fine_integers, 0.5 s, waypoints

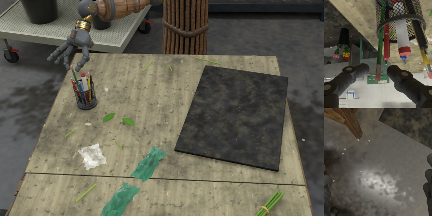R 692 -248 1114, 19 31 -93, 95 -31 9, 126, tips 0 -75 145, 23 74 147, 0 74 147, -23 74 147. L 782 337 1045, 65 38 -66, -42 90 11, 24, tips 0 22 145, 23 -102 129, 0 -20 147, -23 -103 129. Camera 1283 1516 1927, -46 -58 -67, -76 64 -4
69199,-24836,111437,-23817,-17600,-5067,12610,0,-7529,14510,2303,7361,14675,0,7361,14675,-2303,7361,14675,78202,33685,104478,-4467,22714,3509,2394,0,2170,14465,2303,-10229,12902,0,-1994,14672,-2303,-10263,12898

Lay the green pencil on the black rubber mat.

69196,-24890,111456,-23816,-17597,-5075,12610,0,-7528,14510,2303,7361,14675,0,7361,14675,-2303,7360,14675,78417,33718,104363,-4491,22732,3511,1517,0,1770,14465,2303,-10237,12893,0,-1494,14672,-2303,-10255,12907
